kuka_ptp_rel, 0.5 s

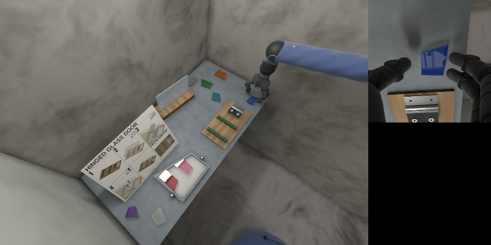R joints 114 64 -128 76 -76 14 -71, 756 -732 54, 1 1 -100, -99 14 0, 61, tips 0 -42 176, 15 41 178, -15 41 178. Torso joints 655. Base. Camera 619 69 990, 34 -35 -88, -77 -64 -4

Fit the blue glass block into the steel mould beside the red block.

PTP_REL {A1 -1.13, A2 0.78, A3 0.59, A4 1.74, A5 1.18, A6 -0.61, A7 2.26}
GRIP(53.9)
SET_thumb({thumb_x 0.0, thumb_y 2.4, thumb_z 0.0})
SET_index({index_x 0.0, index_y -2.3, index_z 0.0})
SET_middle({middle_x 0.0, middle_y -1.4, middle_z 0.0})
